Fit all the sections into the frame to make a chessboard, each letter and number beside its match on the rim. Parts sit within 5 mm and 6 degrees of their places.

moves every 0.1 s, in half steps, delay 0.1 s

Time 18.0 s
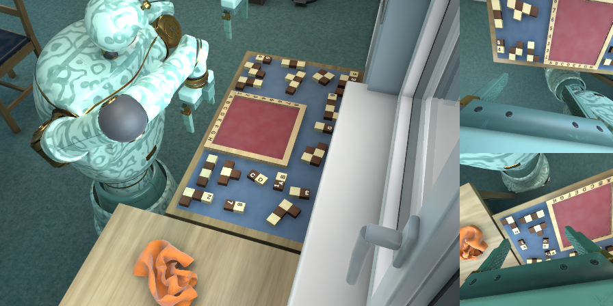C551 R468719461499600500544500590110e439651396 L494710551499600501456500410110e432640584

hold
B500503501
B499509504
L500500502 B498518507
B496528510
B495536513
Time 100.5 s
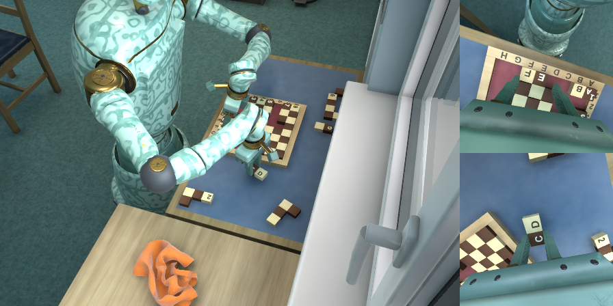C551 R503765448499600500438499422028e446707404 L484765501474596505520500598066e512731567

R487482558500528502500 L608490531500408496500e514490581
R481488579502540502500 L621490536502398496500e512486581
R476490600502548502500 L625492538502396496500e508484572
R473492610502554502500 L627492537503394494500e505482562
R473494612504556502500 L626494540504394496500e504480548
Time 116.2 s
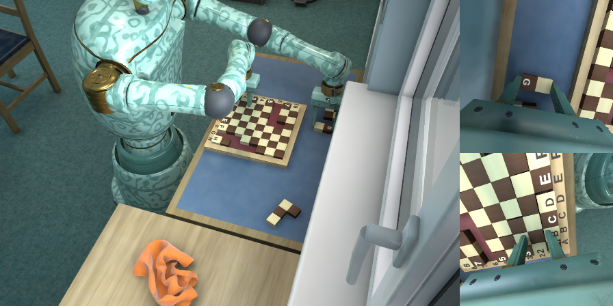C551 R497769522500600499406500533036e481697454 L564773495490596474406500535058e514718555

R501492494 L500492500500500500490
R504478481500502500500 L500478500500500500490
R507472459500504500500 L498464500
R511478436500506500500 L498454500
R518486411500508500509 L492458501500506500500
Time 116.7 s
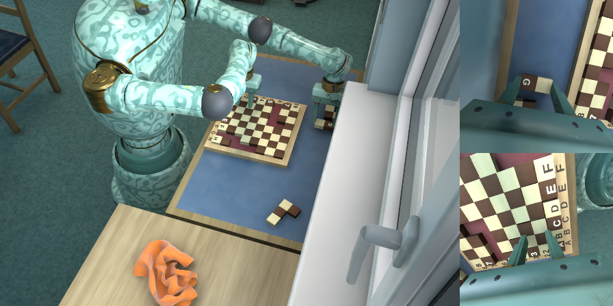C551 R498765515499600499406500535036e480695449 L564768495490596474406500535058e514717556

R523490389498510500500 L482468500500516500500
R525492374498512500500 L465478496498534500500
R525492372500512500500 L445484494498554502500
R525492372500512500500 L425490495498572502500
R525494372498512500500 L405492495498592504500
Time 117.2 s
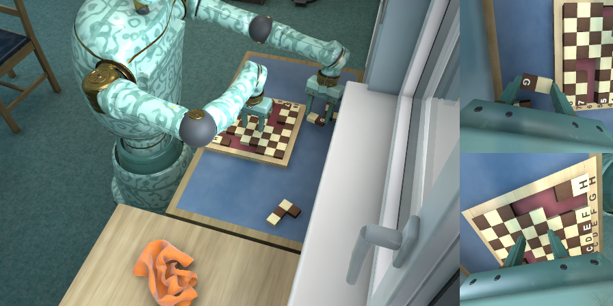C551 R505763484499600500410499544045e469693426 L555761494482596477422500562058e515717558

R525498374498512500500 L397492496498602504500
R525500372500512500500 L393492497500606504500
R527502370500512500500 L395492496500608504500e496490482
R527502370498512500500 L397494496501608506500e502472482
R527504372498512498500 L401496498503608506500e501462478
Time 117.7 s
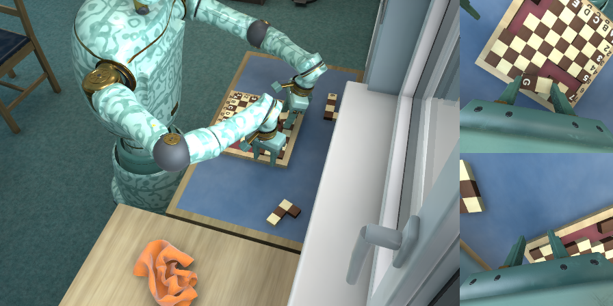C551 R513763449498600500416499554045e455695410 L527759492469595502506500600058e513720556

R525506374498512498500 L403500497503606506500e499458472
R524510382498512498500 L403500495503606506500e492458467
R522512397498510498500 L403502495504606504500e485464459
R517512421500508500500 L405506495504604504500e480468454
R512510448500506500500 L407510493504606504500e476470448
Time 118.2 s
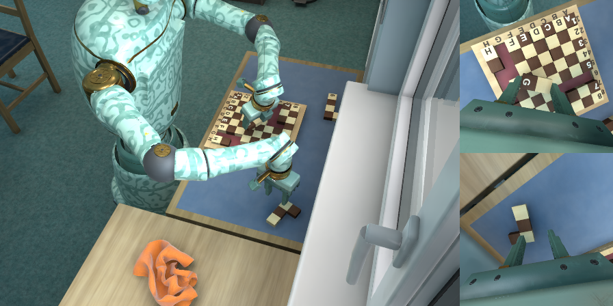C551 R519766418499600500422499562045e449699405 L501759491483594530587500549058e512710548

R507506475 L414512492504598502500e472482451
L425516493504586500500e471494457
R500498500498500498500 L443514495502564500500e474498467
R500498502 L463510496502542502500e484502480
L479506496500524502500
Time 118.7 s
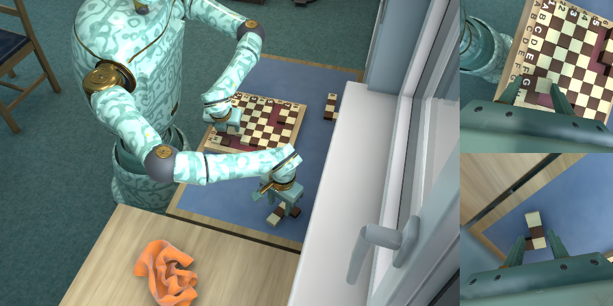C551 R520767413499600500423499564045e450700406 L482763489510593536597500474058e505706536

L492502499
hold
hold
hold
hold
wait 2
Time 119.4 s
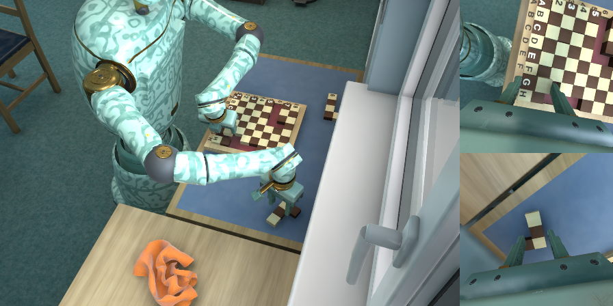C551 R521767413499600500423500564045e450700406 L480764488512593536594501467058e504707534

R498502500 L500500498
R498506500 L502502498
R498512500 L500504498
R500514502 L500506500
R500516502 L500506500
R498516502 L500506500
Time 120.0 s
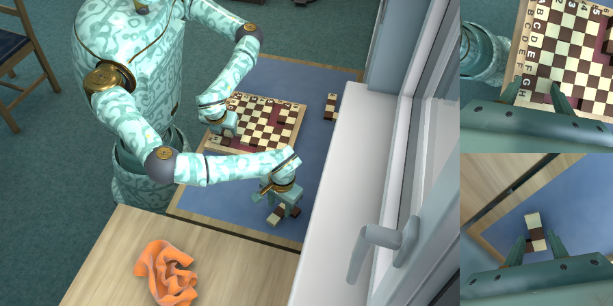C551 R520769413499600499423500564045e450702406 L481765488512593536595501467058e504708534

R498514500 L496504496
R500510500 L493502493
R500506502 L496504496488500503500
L498508498477500507500
R498502500 L498508500483500506500
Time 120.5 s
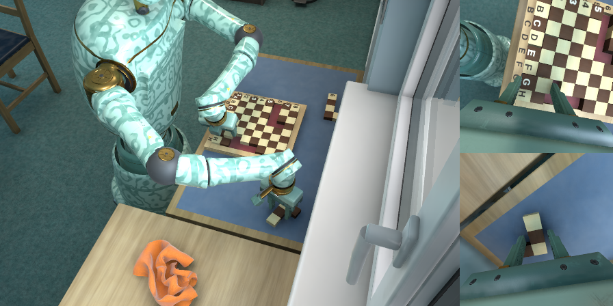C551 R521773413499600499423500564045e450704406 L481766488511594533594500467058e504710535

L498512502
R500500498 L498516502
L498520502498500502500
L496522502
L495522505
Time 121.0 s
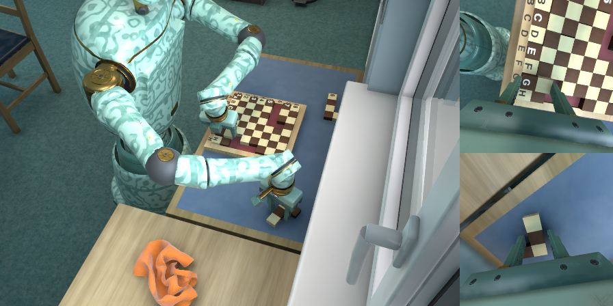C551 R520773413499600499423500564045e450704406 L480767487509596526594500467058e506713538

L495520505
hold
L495516505
hold
hold
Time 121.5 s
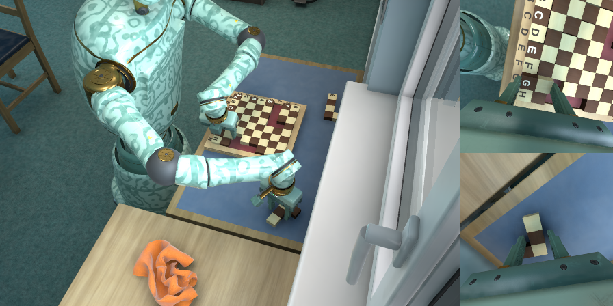C551 R520773413499600499423500564045e450704406 L480768487510596526594499467058e506714538

L496506500500500500500
L498500496502500498500
L498498496498498500500
L498500496494498503500
L500500498492500503500
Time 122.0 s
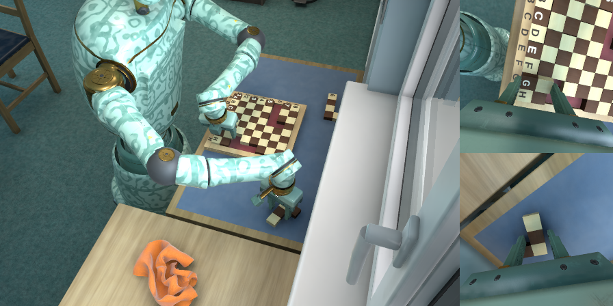C551 R521773413499600499423500564045e450704406 L480768487510596527594499467058e505713538

L502500498490500503500
L500502498490500503500
L498502498490500503500
L496502500490500503500
L494504503489500505500
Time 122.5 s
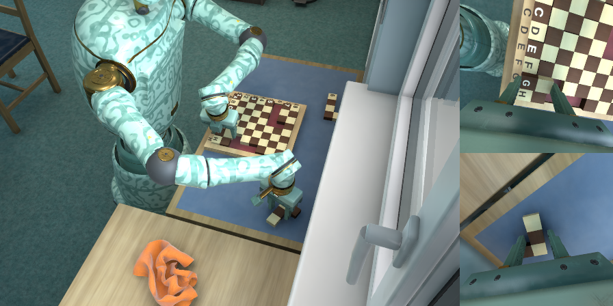C551 R520773413499600499423500564045e450704406 L480768487508598520594499467058e507716541

L496504500491500505500
L498506500489500505500
L496508498473500513500
L494510501460500519500e499592575
L494516503469500514500
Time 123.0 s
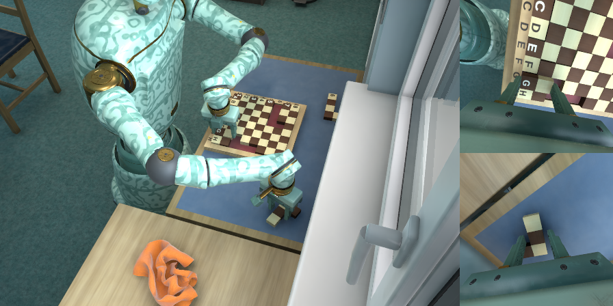C551 R520773413499600500423500564045e450704406 L480767487503600506594499467058e509723548

L496520502
L496520502
L496518502
hold
hold
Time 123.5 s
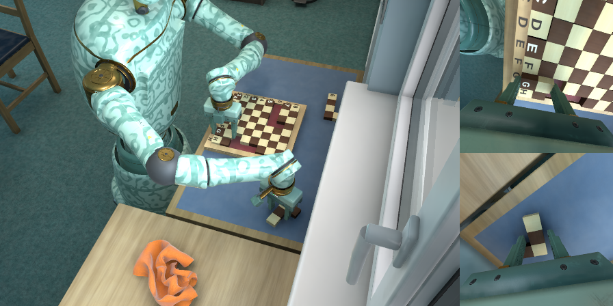C551 R520773413499600499423500564045e450704406 L480768487498600493594499467058e508732555

L496506498502500500500
L498500496504500498500
L498500496500500500500
L498500496494500501500
L500502498492498503500
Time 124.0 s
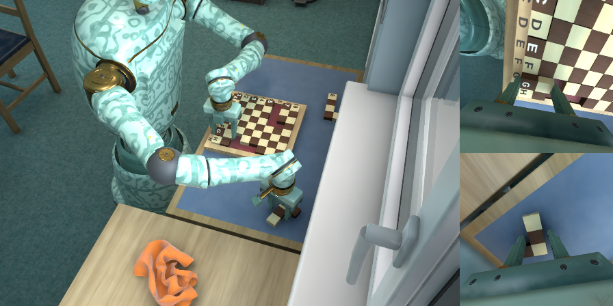C551 R521773413499600499423500564045e450704406 L480768487499600494594499467058e508731554

L502500498492498503500
L504500500492500503500
L502502502494500501500
L498500504494500503500
L497500506494500503500
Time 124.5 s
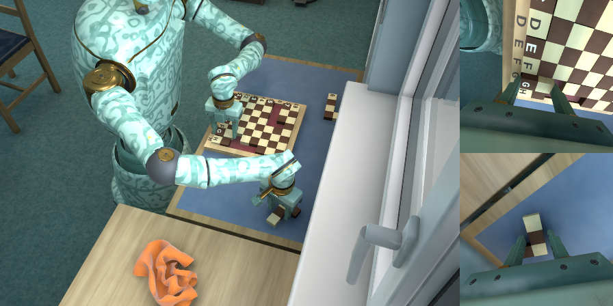C551 R520773413499600500423500564045e450704406 L480769487497599488594499467058e508734558

L496500504494500503500
L494500503494500503500
L496500498494500503500
L498500496494500501500
L500500496494500501500
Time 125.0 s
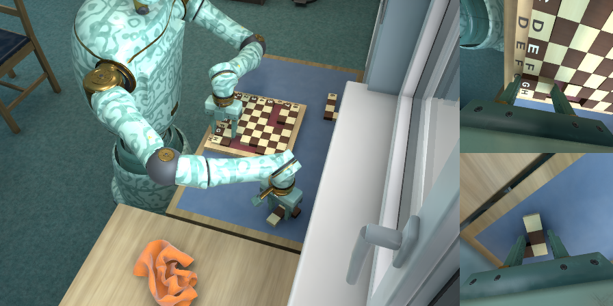C551 R520773413499600500423500564045e450704406 L480769488494598483595500467058e507738561

L500500496490500503500
L496502496467500514500
L494504497448500522500e437604584
L496506500462500517500
L498504500
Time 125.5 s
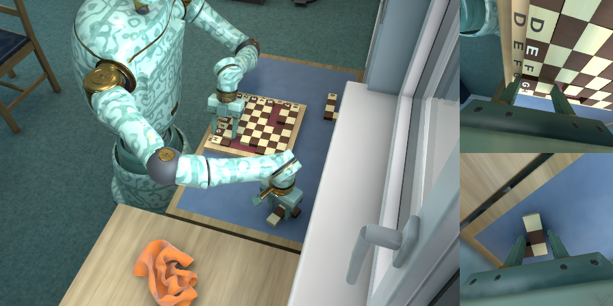C551 R521773413499600499423500564045e450704406 L480769487486591461595501468058e500751572

hold
L498504498
hold
hold
hold
R498500500500502500460 L498504498500500500510
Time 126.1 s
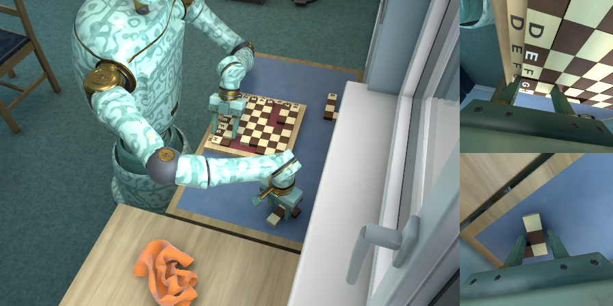C551 R520773413499600499423500564045e450704406 L480769487484588455595501468058e497754575

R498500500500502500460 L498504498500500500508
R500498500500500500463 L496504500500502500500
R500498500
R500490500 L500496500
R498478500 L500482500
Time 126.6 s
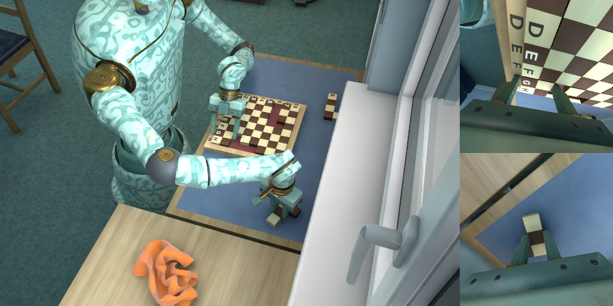C551 R520773413499600499423499564028e450704406 L479769487483588455594501467066e497754575

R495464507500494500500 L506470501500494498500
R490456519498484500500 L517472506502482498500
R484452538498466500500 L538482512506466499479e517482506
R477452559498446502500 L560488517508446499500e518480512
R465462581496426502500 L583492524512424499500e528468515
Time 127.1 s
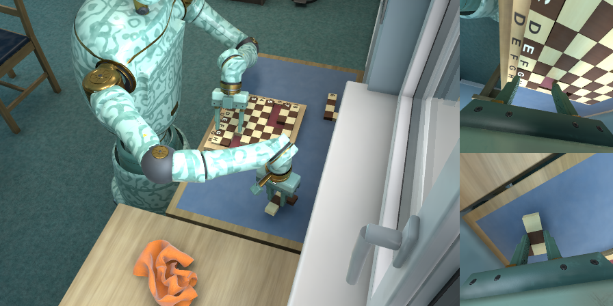C551 R518763419499600498413500549030e448699404 L486764488492589456599501485049e501750575

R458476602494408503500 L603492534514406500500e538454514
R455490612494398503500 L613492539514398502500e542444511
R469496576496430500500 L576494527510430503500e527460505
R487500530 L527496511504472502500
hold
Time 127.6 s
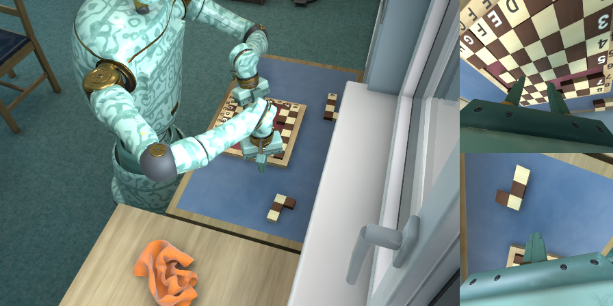C551 R509758441501600493402500481000e448697404 L509762496518594470584501554045e510739578

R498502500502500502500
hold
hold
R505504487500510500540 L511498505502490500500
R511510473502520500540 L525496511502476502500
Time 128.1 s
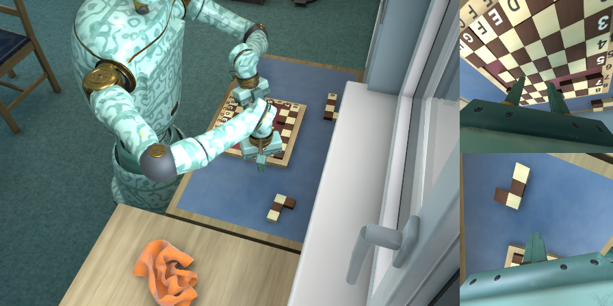C551 R509758440501600495402500481000e448698404 L509762496518594471583501555045e510739578

R520522449504536500536 L546496517505456505500
R528532430504550500500 L563494523507438507500
R531530422504558500500 L582492531507418509500
R533522422504558500500 L597492539507404511500e522448497
R525512441504544500500 L601494540506398515500e518452496
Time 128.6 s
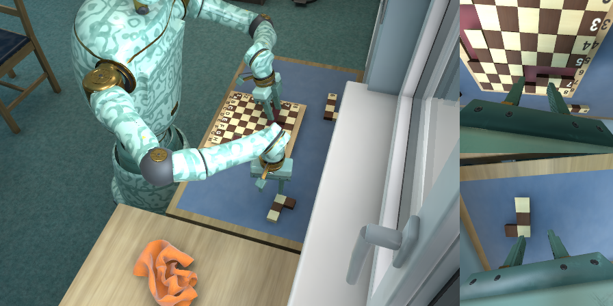C551 R516765424499600498403499522045e448701404 L526761503524597489541501591045e515729578

R516508464502528498500 L599498539502398516500e515456492
R508502483500514498500 L597500537498396514500e513462490
L597504535495396513500e508470485
L597508533493396513500
L594512531489400511500
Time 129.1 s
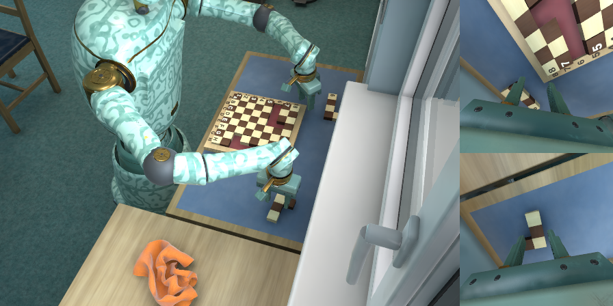C551 R519767417499600500408499540045e449702405 L553762513509599506447500585045e518718576

R498500500 L586516526489410507500
L571518520491426505500
L550514514492446503500
L531508508494468499500
L514502502498486498500
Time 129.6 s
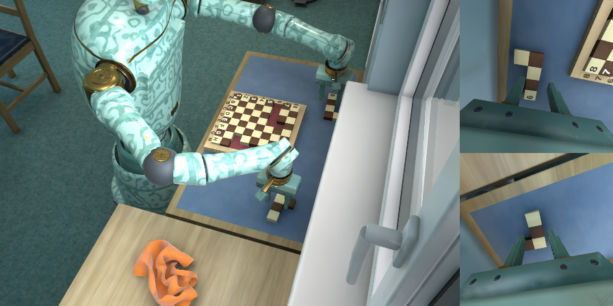C551 R519767417499600499408499540045e449702405 L572766519499600500405499531045e518714567

L504500502
hold
hold
hold
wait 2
R498506500
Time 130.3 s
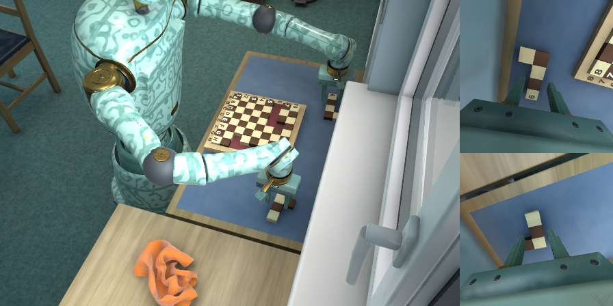C551 R519767417499600499408499540045e449702405 L573767519499600500404499528045e518713566

R498516500
R498522500
R498522500
R498518500
R500512500
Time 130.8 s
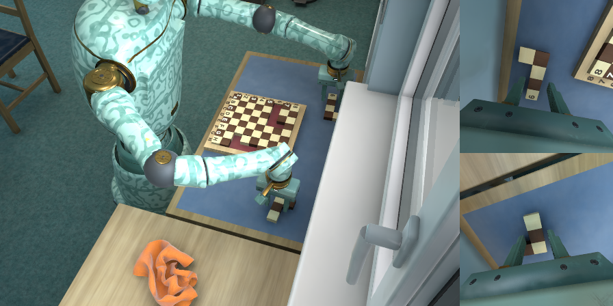C551 R519772417499600499408499540045e449704405 L573767519499600500404499528045e518713566

hold
hold
hold
R498498500500500500460
R498500500500500500460
R498500500500500500463
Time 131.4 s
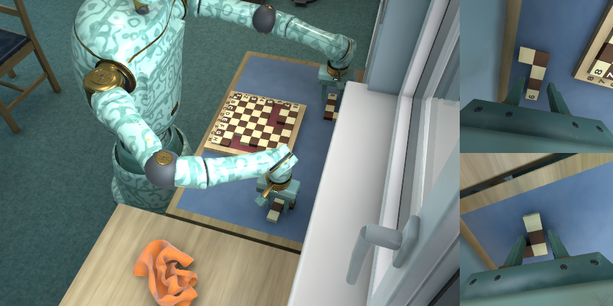C551 R519773417499600499408499540037e449705405 L573767519499600500404499528045e518713566

hold
R498492500
R498478500
R497462506500496500500
R492454519498486500500
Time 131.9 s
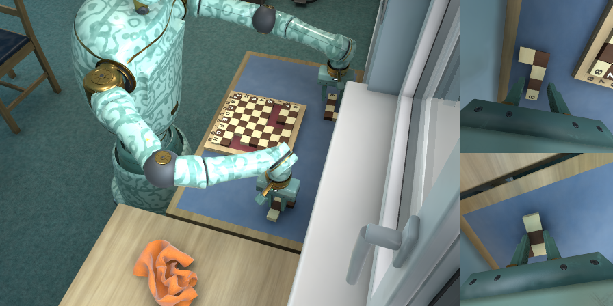C551 R519770417499600500408499540028e449704405 L573767519499600500404499528045e518713566

R484452536498472500500
R476454555498454500500
R469462574496438500500
R461476595494422501500
R458490608494412501500
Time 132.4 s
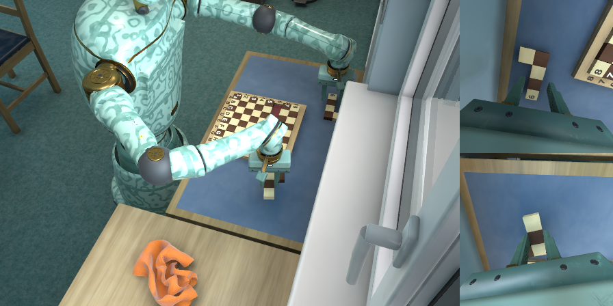C551 R513759431500600496400500500028e447699403 L573767519499600500404499528045e518713566

R457498610494408501500
R457504610496408498500e522506516
R457510612496410498500
R460514603496416496500
R464518591498426496500
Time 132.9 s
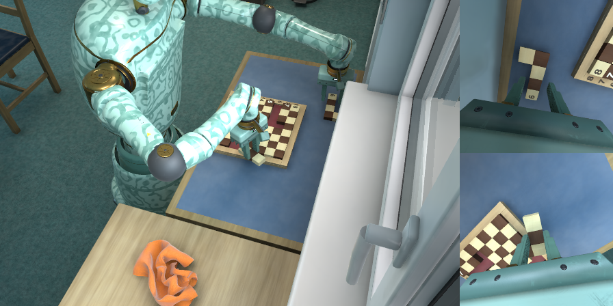C551 R501760460506600493434499425028e452701407 L573766519499600500404499528045e518713566

R472516570500442498500
R481512547500462500500
R491506525500480500500
R495502511
hold
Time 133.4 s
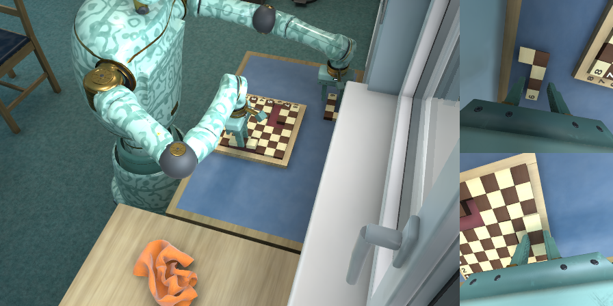C551 R496763474510599495468499405028e457706412 L573767519499600500404499528045e518713566

hold
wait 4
R498502500 L498504500
R500504500 L498510500
R500506502502500498500 L500516500500500498500
R498506502 L500518500
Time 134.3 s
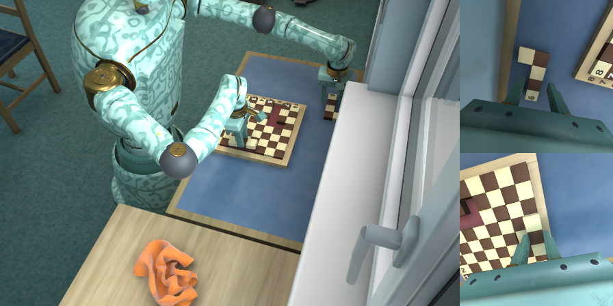C551 R496764474510599495467499405028e457706412 L573768519499600500404499528045e518714566

R494504501 L498518500
R492502501500500502500 L498516500
R494508503503500512500 L500512500
R498512502507500521500 L500508502
R500508502506500517500
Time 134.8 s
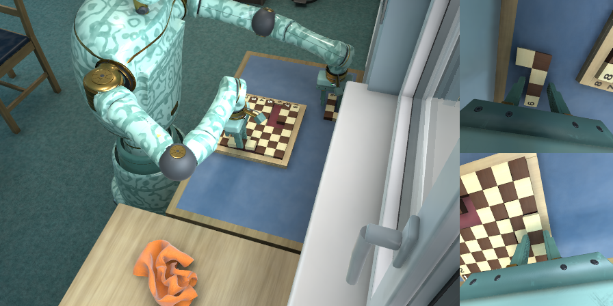C551 R495766474507600497467500405028e457707412 L573772519500600500404500528045e518716566

hold
R498498500
hold
R498500500
R500502502
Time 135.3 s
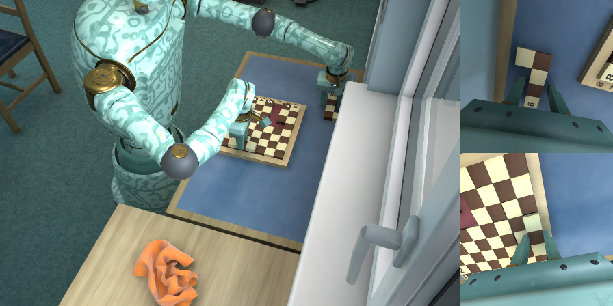C551 R495767474500600500467500405028e457708413 L573773519500600500404500528045e518716566

R503504506
R502506504
R500508500
hold
R498502498
